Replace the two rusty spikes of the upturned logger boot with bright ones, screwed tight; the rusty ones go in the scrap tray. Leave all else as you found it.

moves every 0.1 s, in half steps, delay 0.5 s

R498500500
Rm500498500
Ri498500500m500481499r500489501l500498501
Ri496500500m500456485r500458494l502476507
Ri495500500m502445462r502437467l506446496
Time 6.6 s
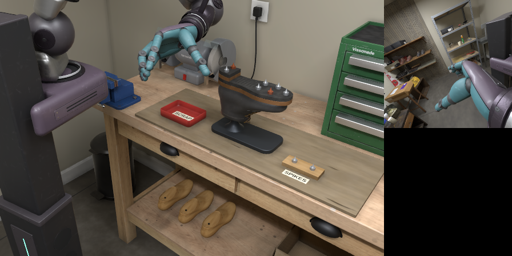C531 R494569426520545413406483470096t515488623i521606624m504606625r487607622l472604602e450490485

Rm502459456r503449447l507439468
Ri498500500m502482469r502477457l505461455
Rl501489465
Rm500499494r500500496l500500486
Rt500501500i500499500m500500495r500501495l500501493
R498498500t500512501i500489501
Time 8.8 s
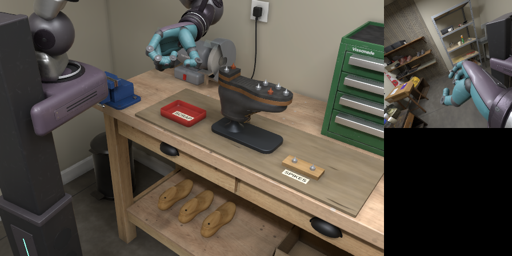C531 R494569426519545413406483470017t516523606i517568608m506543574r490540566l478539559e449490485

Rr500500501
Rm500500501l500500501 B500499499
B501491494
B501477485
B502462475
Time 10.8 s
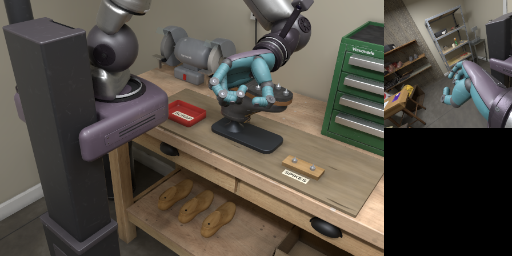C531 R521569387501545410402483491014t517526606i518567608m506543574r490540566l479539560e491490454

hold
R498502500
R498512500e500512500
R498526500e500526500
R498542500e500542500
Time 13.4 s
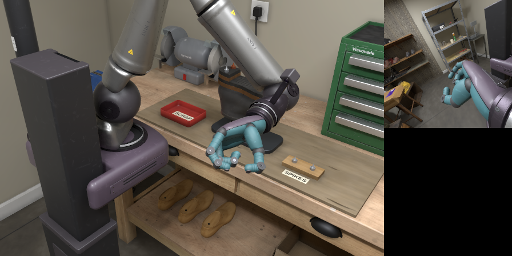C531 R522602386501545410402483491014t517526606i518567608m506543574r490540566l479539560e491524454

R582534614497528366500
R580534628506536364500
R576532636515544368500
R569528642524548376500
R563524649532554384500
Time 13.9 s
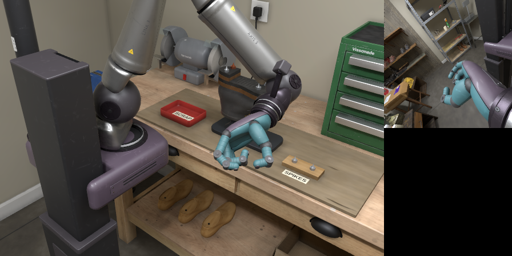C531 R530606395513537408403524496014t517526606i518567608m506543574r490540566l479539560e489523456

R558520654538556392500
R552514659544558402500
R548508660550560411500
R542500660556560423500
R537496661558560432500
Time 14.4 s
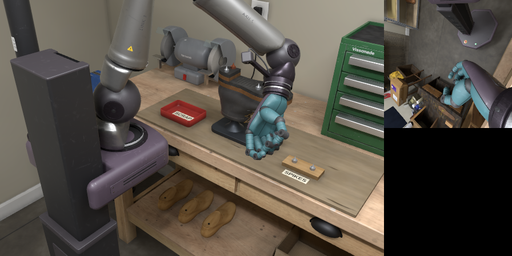C531 R546612424514532406466591526014t517526606i518567608m506543574r490540566l479539560e482520461

R532488660562560439500
R526484658564558446500
R520476657567558454500
R516470656567556461500
R512462655570554467500
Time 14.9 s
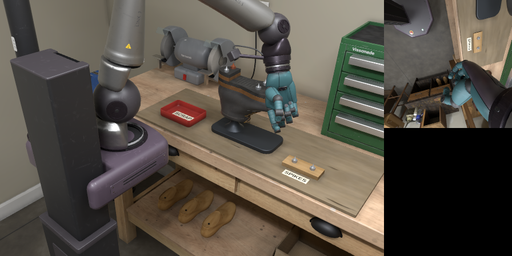C531 R554614453504554416528580553014t517526606i518567608m506543574r490540566l479539560e475518463

R509454652572552472500
R503448649573552478500
R498448644574550483500
R496472629567548487500
R495502608556542491500
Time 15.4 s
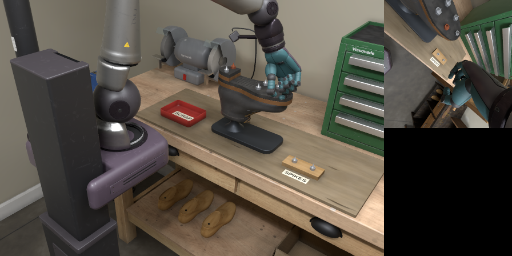C531 R559611485498585447570539560014t517526606i518567608m506543574r490540566l479539560e469517463

R495528571538532495500
R497540538
R499538512
R500528500
R499518498
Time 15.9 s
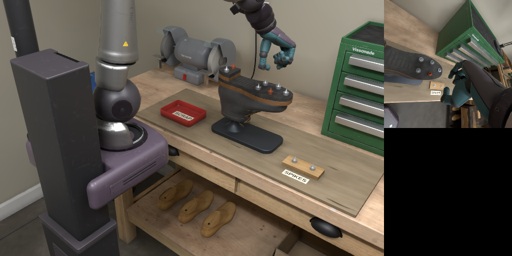C531 R559604514499600491591505542014t517526606i518567608m506543574r490540566l479539560e466517464

hold
hold
hold
hold
hold
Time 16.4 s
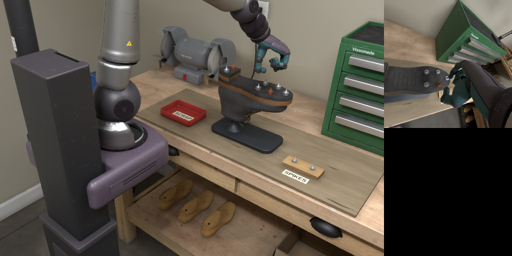C531 R559611519500600500594500535014t517526606i518567608m506543574r490540566l479539560e468517466

hold
R499500496
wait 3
R503508497
R507520498500502500500
R511532496
R513540497
R513542497e533508510
R511544496
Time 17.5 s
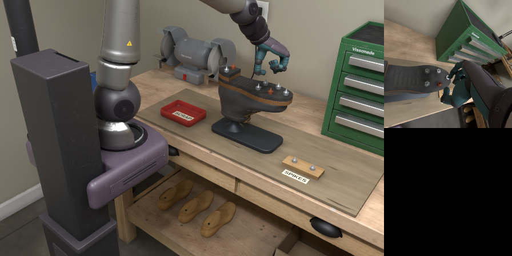C531 R559612519500600500594500535014t517526606i518567608m506543574r490540566l479539560e469517466

R507544498
R503544497
R500540498
R499532498
R499520498
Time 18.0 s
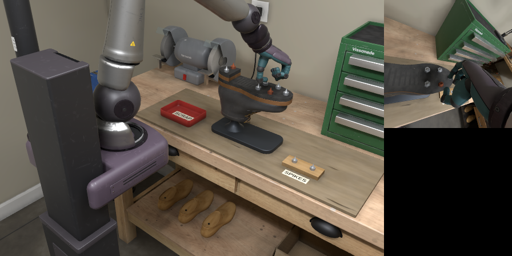C531 R562619519500600500594500534014t517526606i518567608m506543574r490540566l479539560e474518468

hold
R499504498
hold
hold
hold
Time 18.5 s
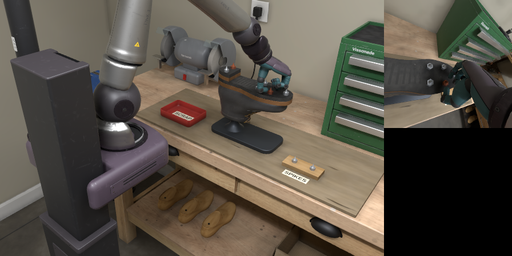C531 R562626519500600500594500534014t517526606i518567608m506543574r490540566l479539560e478520471

R499500498t500505500i500495500
R499502498500498500500
Ri500495500
Ri501495500
Rt501501500i501495500
Rt501502500i501495500
Rt500503500i500500499
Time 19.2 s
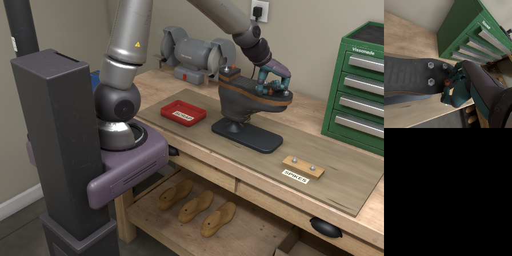C531 R562627519500600500594500534009t517529606i518564608m506543574r490540566l479539560e478520471

hold
Rt501508496i502490495m500500499r500500498l500500499
Rt502517490i504480488m500500497r500500497l501500497
Rt503523484i505475482r500500497
Rm500500497r500500497l501501497
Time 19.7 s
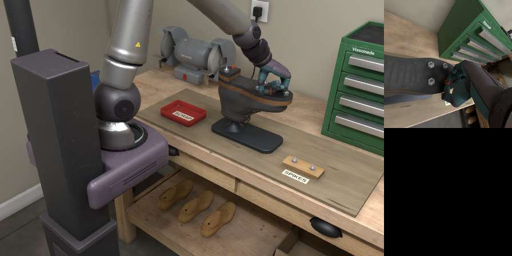C531 R562628519500600500594500535004t517533607i518561608m506543574r490540566l479539560e479520471

Rt504525484i506475482m500500497r500500497l501500497
Rm500500497r500500497l500500498
Rt504524483i506475481m500500497r500500497l500500498
R499502498500498500500
R499502498500480500500m500500497r500501497l500501498
R499502498500458500500e533504450
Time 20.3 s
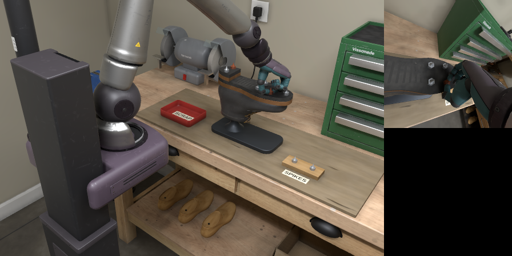C531 R562627519500600500594500535002t517534607i518559609m506544570r490540561l479539555e478520471

R498502500500438502500m500500497l500501498e551510426
R500502500500426500500e560516412
R500502502502430500500t502524483m500501498r500501499l500501499
R498500501502448499500
hold
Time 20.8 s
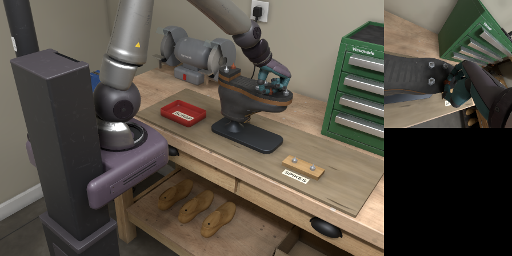C531 R562627519500600500591500542002t518534607i518559609m506544566r490541558l479540553e480520468

Rm500501499r499501499
hold
hold
hold
R496502501500464502500t502522484i506476482r500501499
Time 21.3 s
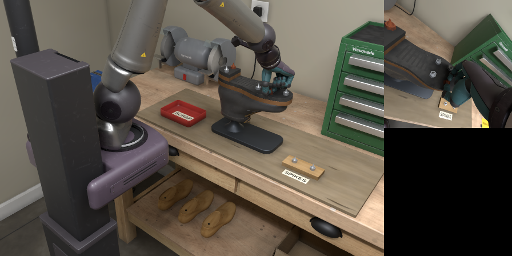C531 R563627519500600500568500573003t519534607i518559609m506545563r490542557l478541551e489523454

R497502503500428502500t501520487i505478485
R497502503501392502500t501518488i505480486
R495500503502370500500t500517489i504481487
R495500503504358501500t501516490i504482488
R493500502504352501500t501515491i504482489
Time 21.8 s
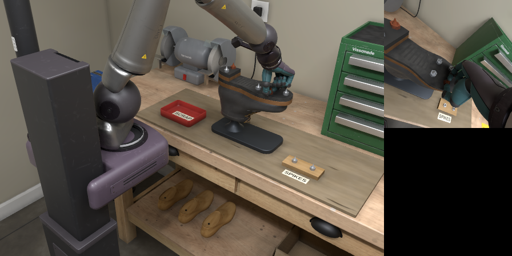C531 R563627519500600499561501579003t519534607i518559609m506545562r490543556l478541551e491523453

R494500501502350500500i503483489
R492500500502348500500t501514491
R492500498502348500500i503483490
R491500496500348500500
R491500494500350500500
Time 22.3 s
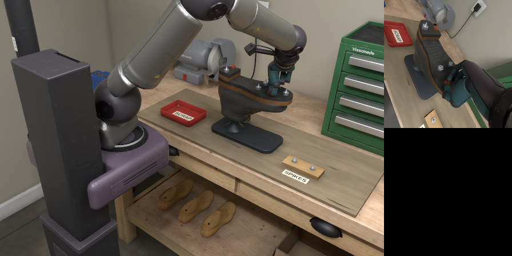C531 R563627520500600499489501599004t517534606i518559609m506545562r490543556l478541551e512541436

R493500494500350500500t502514492i502484490
R494500492498350501500
R494500492498350501500e509520609
R496500493498374501500e493496591
R498500493498418501500
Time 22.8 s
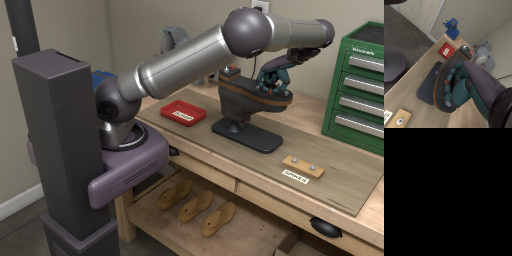C531 R562627521501600501410500543003t516534606i519559609m506545562r490543556l478541551e530559448

hold
hold
hold
R499500494500498500500
hold
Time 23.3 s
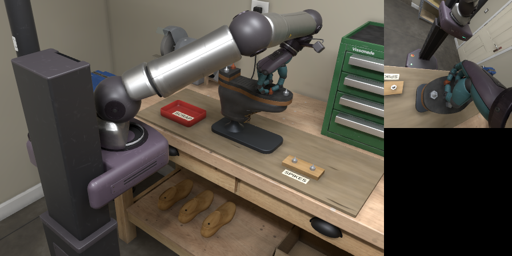C531 R561627521500600500412500453004t516534606i519559609m506545562r490543556l478541551e532563467

hold
hold
R501498494t502507497i501492496
R501494494500504498500t500501500i500499500e497492505
R501482494499520498500t500498500i500502500
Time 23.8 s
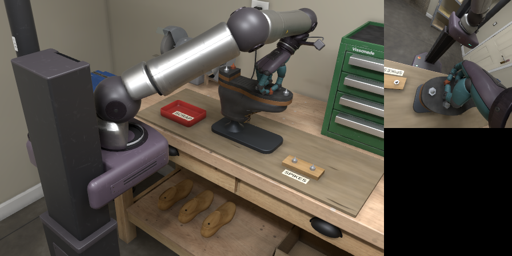C531 R561627521499600500414500450004t516534606i519559609m506545562r490543556l478541551e532562468

R501472496500542498500t500495501i500505500
R500474498500576500500t500491500i499510499m500499503r500499502l500500502
R502484500500604500500t501494500i499508499m500499506r501497503l501497503
R502492499500624500500t501498499i499504499r500498506l501498505
R502496499500634500500m500500506r500499504l500499503
R502496499500636500500m500500505l500500502
R502496499502638500500m500499505r500500502l500500502
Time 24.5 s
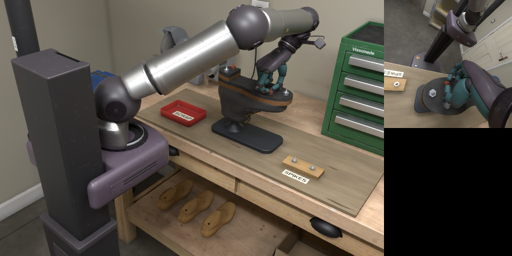C531 R561624520500600500406500466011t516529607i519564609m506545563r490543556l478541551e531560466

R502498499502638500500r500500502
R501498496502640500500r500500502l501500502
R499498496500640500500r500500502l501500502e407414443
R499498496500638498500r500500502
R499498496500638498500r500500502
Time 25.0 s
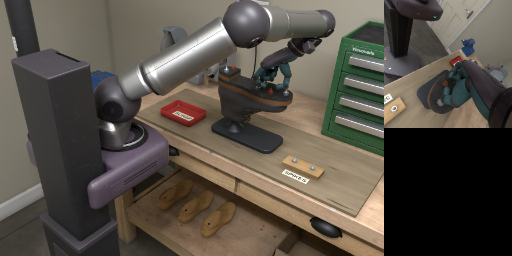C531 R562623520500600499409501541015t517526606i518568608m506544572r490541561l478539556e526552452

R499498494500638498500l500500501
R498500493500638498500
R498500493500636498500
R498498493501618496500
R497496495501600496500
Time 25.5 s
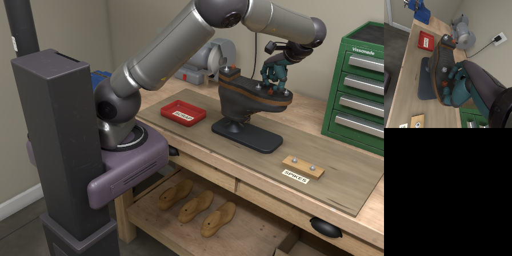C531 R562623520499600499478501598014t517527606i518568608m506543574r490541565l479539559e508536442

R497494495499584496500e422472586
R497498497500570498500
R499508498500546498500
R499516498
R499520498
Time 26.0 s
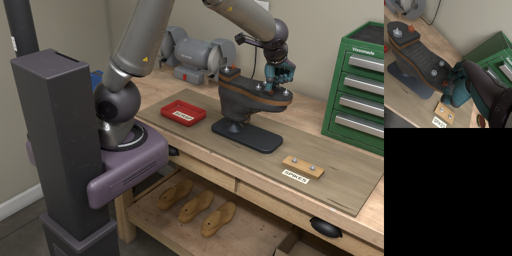C531 R562624519499600499562501579014t517527606i518568608m506543574r490541566l479539560e487522456

R499518498
hold
hold
hold
hold
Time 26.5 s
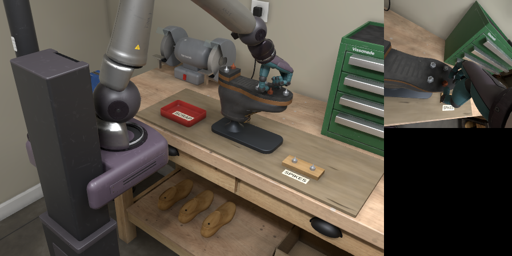C531 R562625519500600500586500551014t517527606i518568608m506543574r490541566l479539560e480520466

R499500498t500505501i500495500
R500502500
Ri500495500
Ri501495500
Ri501495500
Rt501501500i501495500
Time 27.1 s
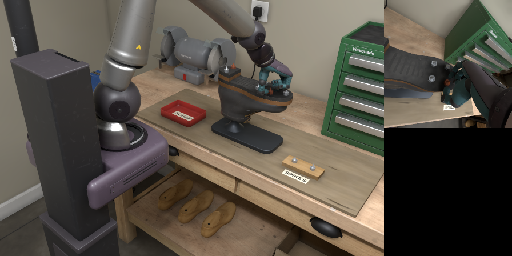C531 R562627519500600500586500551013t517527606i518567608m506543574r490541566l479539560e481520467

Rt501503499
R497500497500498500500t501500499i500498499
R497500497500478500500t500503497i500495497m500500499r500500499l500500498
R499500498500458500500t500506496i501492495m500500497r500500497l501500497e538510443
R499500498500440500500t501507497i502491495
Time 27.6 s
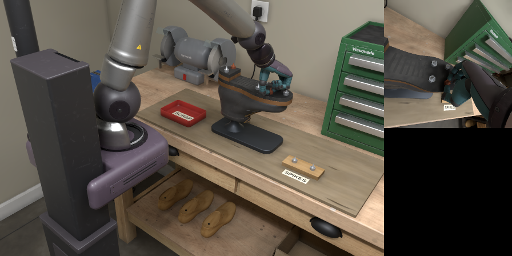C531 R562627519500600500586500551004t518532607i519559609m506543574r490541566l479539560e481520467

R498500500502428500500t500507497i502490495m500500497r500500497l501501497e565526411
R498500501502406500500m500500497r500500497
R497498503502382500500m500500497l500500498
R497498503504364501500m500500497r500500497l500500498
R498498501504356501500
R498498501504354501500m500500497r500501497l500501498
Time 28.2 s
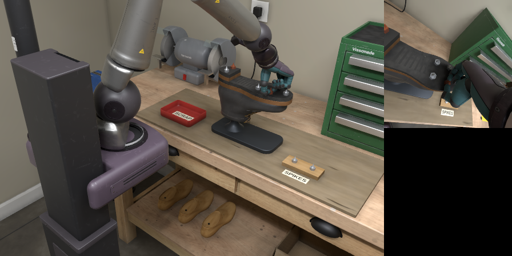C531 R562628519500600499570501571003t518533606i518559608m506543571r490540563l479539557e488522457

R496498501504354501500
R496498501502354500500
R494498501502356500500m500501498r500501498l500501498
R494498499500356500500
R494498499500356502500
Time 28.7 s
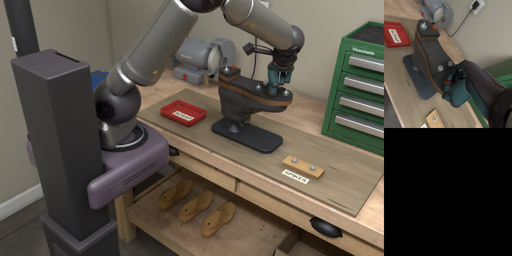C531 R562627520500600499492501600003t518533606i518559608m506543566r490541559l479540553e510538440

R495498497500354502500
R493498496500354502500
R493498496500354502500
R495498495498362501500
R495498495498400501500e495502563
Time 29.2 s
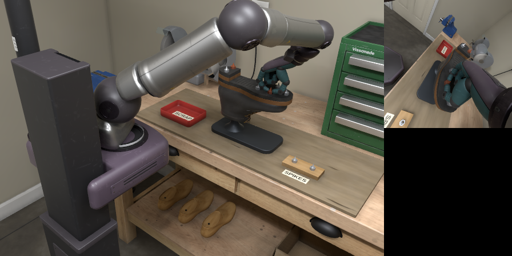C531 R562627521501600500408500540004t518533606i518559609m506544563r490542556l478541551e528556449

R497498495498442501500
hold
hold
Rt500506497i502489493m500501499r499501500
hold
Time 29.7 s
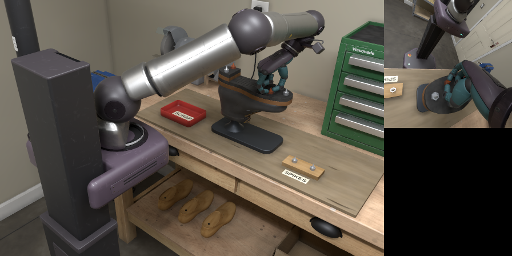C531 R561627521500600500409500459003t517533606i518559609m506544563r490542556l478541551e532562467

Rt501505498i502492495
R499496498t500502499i500497498m500499501r501500500
R499490498502506499500t500499500i500501500r501499500
R500480498502522499500t500497500i499503500
R500472498502544499500t500495500i499505500
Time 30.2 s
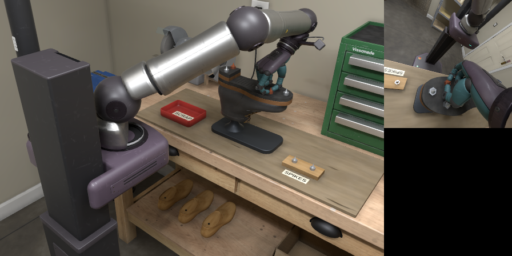C531 R561627521499600499414499449004t517533606i518559609m506545563r490543556l478541551e532562469

R500474500500576500500t500493501i499508499m500499505r500499504l500499503
R500484500500604500500t500496500m500499507
R502492500500624500500i500503499m500499507r499499507l501498506
R502496500500632500500m500500506l500500504
R500496498502636500500r500500504l500500503
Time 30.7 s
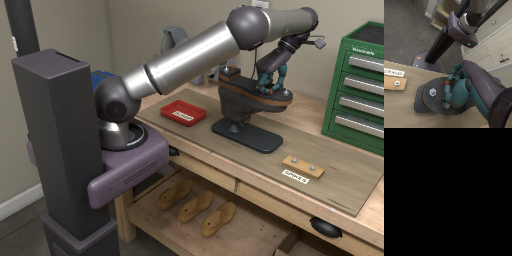C531 R561625520500600500410500457008t517530606i518562609m506544563r491542556l478541551e531561467

R500496498502638500500r500500502l500500502
R500496498502640500500r500500502
R500498498502640500500
R501498496502638500500l501500501
R499498496502638500500
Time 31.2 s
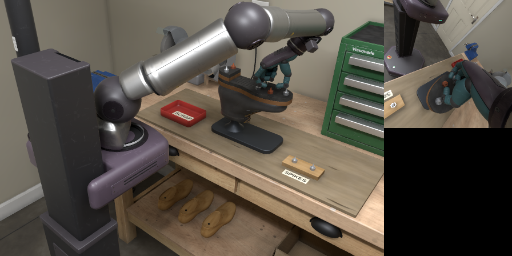C531 R562623521500600499409501540014t517526606i517568608m506543573r490540564l478540557e528555455

R499498494500638498500
R498500493500640498500
R498500493500640498500
R496500493500636498500
R498498493500618498500
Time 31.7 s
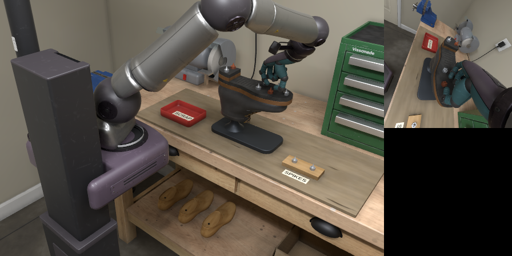C531 R562623520499600500478500597014t517526606i517568608m506543574r490540566l479540559e513539442

R497496495500600498500
R497496495500584498500e424472585
R497498497500570498500
R499508498501546496500e470492548
R498518500e493500529
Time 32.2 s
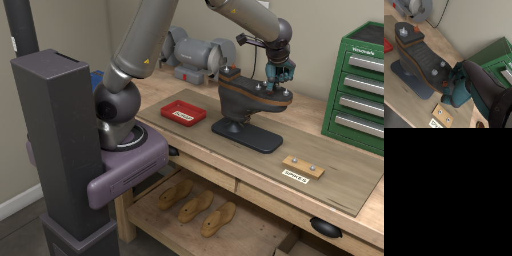C531 R562623520498600499556501583014t517526606i517568608m506543574r490540566l479540559e490523453

R499524498e507504514
R499520498e510504509
Re507502506
R499504498
hold
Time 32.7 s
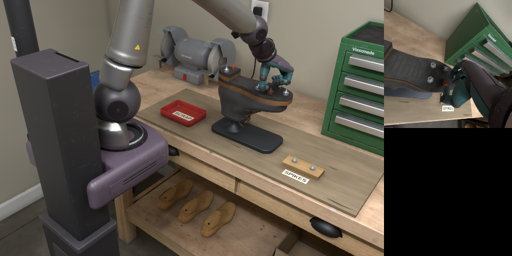C531 R562624519500600500586500551014t517526606i517568608m506543574r490540566l479540559e480520465

hold
hold
R499500498t501505500i501495500
hold
Ri500495500
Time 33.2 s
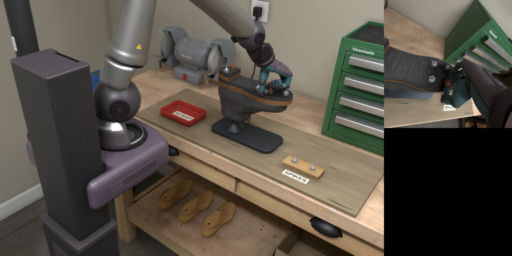C531 R562627519500600500586500551014t517526606i517568608m506543574r490540566l479540559e481520467

Ri500495500
Rt500501500i500495500
Rt500502500i501495500
Rt500503500i500501500
R499500498500498500500t500501500i500499500
R499500498500478502500t500502499i500496498
R500500498500458502500t500504497i501492496m500500497r500500497l500500498e537512447
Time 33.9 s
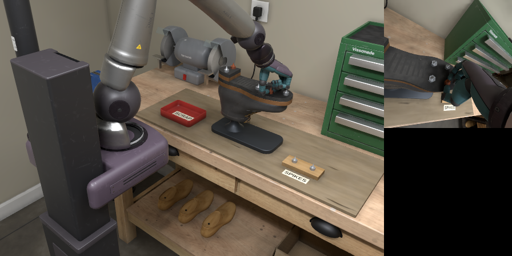C531 R562627519500600500586500551006t518531606i518561608m506543574r490540566l479540559e481520467

R500500498500440500500t501507496i502490495
R500498500500428500500m500500497r500500497l500500497
R498498501502406500500t500507497m500500497r500500497
R498498501502382500500m500500497l501501498e605566387
R497496503504366501500m500500497r500500497l501501498
R497496503504356501500m500500497r500500497l500501498
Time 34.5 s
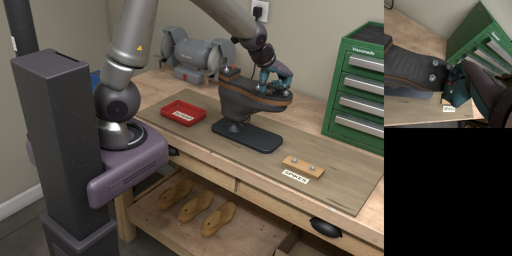C531 R562627519499600499579501561003t518533606i518560608m506543572r490540564l479540558e486521461

R495496503504354501500
R496498501504354501500m500500497r500501497l500500498
R496498501504354501500
R494498499502356500500m500501498l500501498
R494498499500356500500
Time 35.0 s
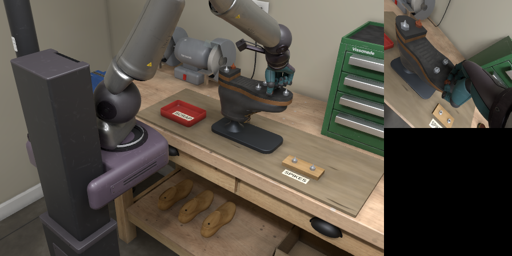C531 R563627520499600498522502598003t518533606i518559608m506543567r490540560l479541554e505533442

R492498498500356500500m500501499r499501499
R493498496500354502500
R493498496500354502500
R493498494498356501500
R495498495498364501500
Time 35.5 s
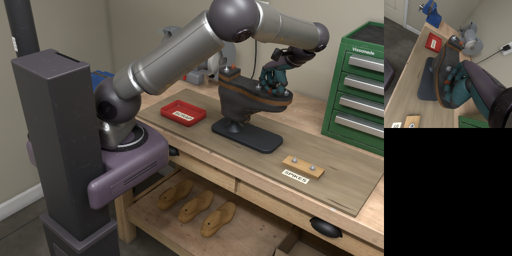C531 R562627521500600500431500572003t518533606i518559608m506544564r490541557l478541552e525553445

R495496495498400501500e495502563
R497496495500442502500
hold
R499498496500492500500
hold
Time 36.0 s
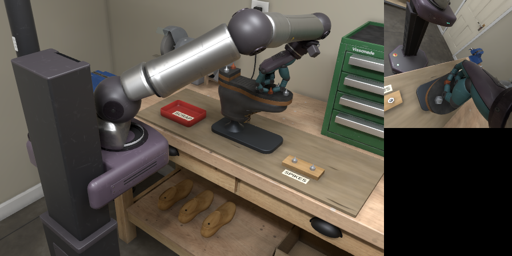C531 R561627521500600500404501473004t517533606i518559608m506545563r490542556l478542551e532562464

hold
R499494496t501505497i501493496r500501500
R499490496500504500500t500502499i500497499
R501480496500522500500t500499500i500501500r500499500
R500470498500544500500t500497500i500503500r500499500
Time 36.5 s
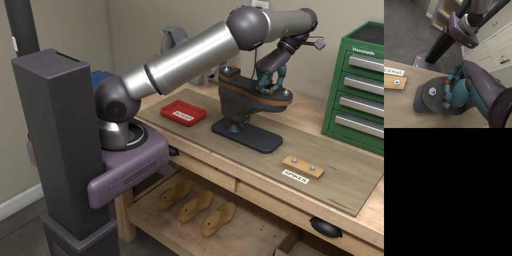C531 R561627521500600500414500449004t517533606i518559608m506545563r490542556l478542551e531561469

R500474500502578499500t500494500i500506500
R500484502500604498500t500494501i499508499m500499505r500500503l501498502
R500492500500624500500t500496500m500500506r500499504l501497503
R502496499500634500500m500500506r500499507l500498505
R502496499502638500500m500500506
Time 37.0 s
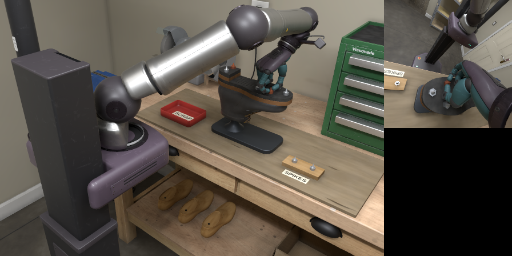C531 R561625520500600499410499456005t517532606i518560608m506545563r490542556l478542551e531561468

R500496498502638500500m500499505r500500504l500500502
R500496498502638500500r500500502l501500502
R500498498502638500500r500500502
R500498498502640500500l501500502
R499498496502640500500r500500501l500500502
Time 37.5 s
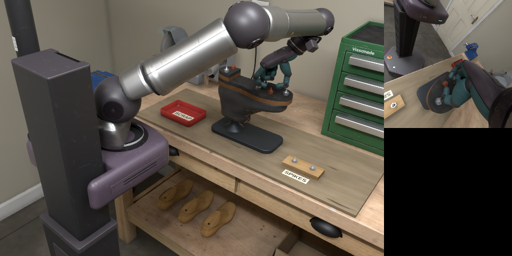C531 R562623520500600499409501541015t517526606i517568607m506544572r490540563l478539556e528555455

R499498496500640498500
R498500493500638498500
R498500493500638498500
R498500493500636498500
R498498493500620498500
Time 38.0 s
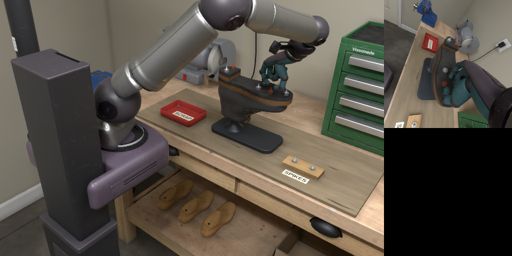C531 R562623520499600499469500595014t517526606i517568607m506543574r490540566l479539559e512539442

R497496495501602496500
R497494495501586496500e423472582
R497498497501570496500
R498508500500546498500
R498518500
